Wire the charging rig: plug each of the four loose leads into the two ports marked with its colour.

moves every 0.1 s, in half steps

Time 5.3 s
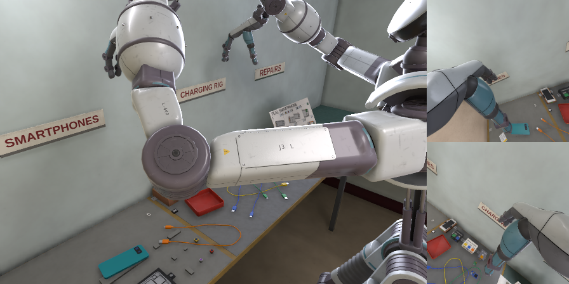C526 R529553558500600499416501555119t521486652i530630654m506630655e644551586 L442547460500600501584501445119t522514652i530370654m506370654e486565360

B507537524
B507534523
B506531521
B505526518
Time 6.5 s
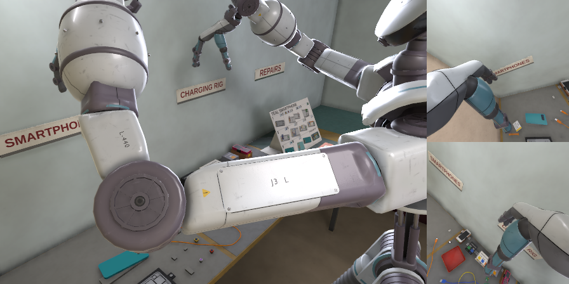C526 R502552532500600499411501547119t521486652i530630654m506630655e614551570 L425547426500600501589501454119t522514652i530370654m506370654e479565330

hold
hold
R498502499497500501500
R497506497496500500500
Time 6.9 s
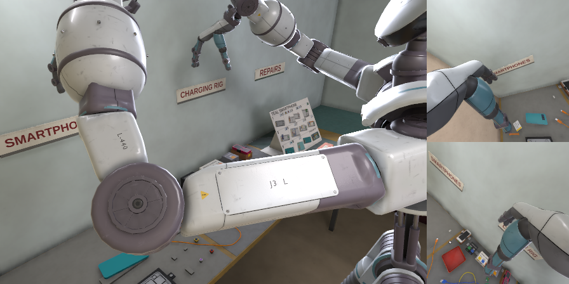C526 R502553531500600499411501546119t521486652i530630654m506630655e614551570 L424547426500600501589500454119t522514652i530370654m506370654e479565330

R495510491491502501500
R489514485486502503500
R485518479481502503500
R480524475479504504500
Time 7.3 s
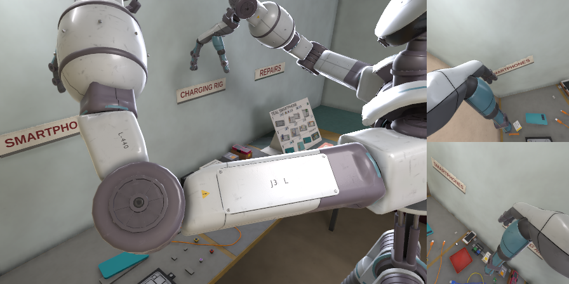C526 R500555528499600490412504547119t521486652i530630654m506630655e613554570 L425547426500600501589501454119t522514652i530370654m506370654e479565330

R479526472474504505500
R477528467468506504500e498524499
R476528464464508503500e498526499
R473530459460510503500e496530499
